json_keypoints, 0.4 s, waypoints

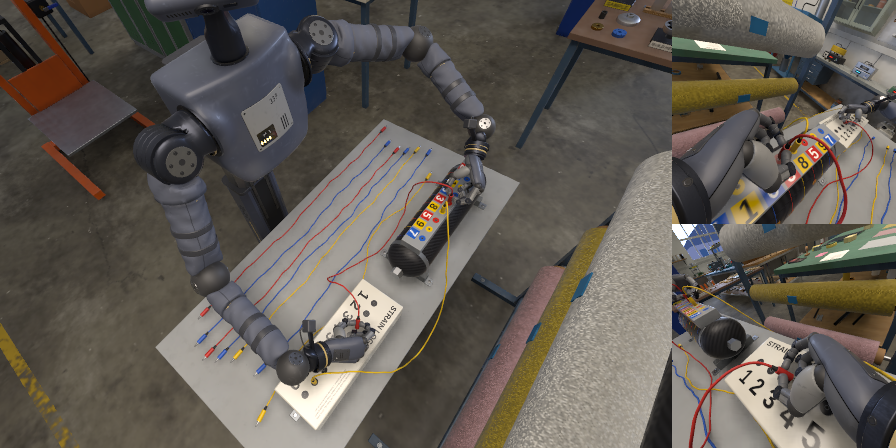R 503 -176 85, -30 73 -62, 93 37 0, 0, tips 19 36 106, 20 56 108, 6 45 63, -10 43 56, -22 42 50. L 517 235 186, -31 -76 -57, -93 38 0, 1, tips 20 -34 107, 19 -56 108, 7 -45 63, -11 -43 56, -22 -42 51. Base. Camera 661 -359 978, -38 37 -85, 78 63 -8
{"right": {"points": [538.2, -263.5, 158.5, 493.5, -179.5, 84.7, 512.0, -172.0, 84.7], "thumb": [18.6, 35.6, 105.8], "index": [20.2, 55.9, 108.0], "middle": [6.4, 44.8, 63.0], "ring": [-9.8, 42.8, 55.8], "little": [-21.6, 41.6, 50.5]}, "left": {"points": [553.6, 327.0, 253.8, 506.7, 239.3, 185.8, 526.3, 231.3, 185.9], "thumb": [19.7, -34.4, 107.1], "index": [19.2, -56.3, 107.9], "middle": [6.5, -45.0, 63.1], "ring": [-10.6, -43.5, 55.7], "little": [-22.3, -42.2, 50.8]}, "base": [0.0, 0.0, 0.000]}

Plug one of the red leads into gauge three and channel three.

{"right": {"points": [536.7, -263.4, 155.0, 491.7, -179.4, 81.4, 510.4, -171.9, 81.4], "thumb": [21.2, 55.8, 92.8], "index": [23.0, 36.5, 94.0], "middle": [6.4, 44.8, 63.1], "ring": [-9.8, 43.1, 56.4], "little": [-21.5, 41.6, 50.7]}, "left": {"points": [552.5, 327.7, 250.0, 505.8, 240.1, 181.9, 524.6, 232.4, 181.9], "thumb": [21.3, -55.4, 93.0], "index": [23.0, -36.8, 93.4], "ring": [-9.9, -42.8, 56.2], "little": [-21.6, -41.3, 50.8]}, "base": [0.0, 0.0, 0.001]}
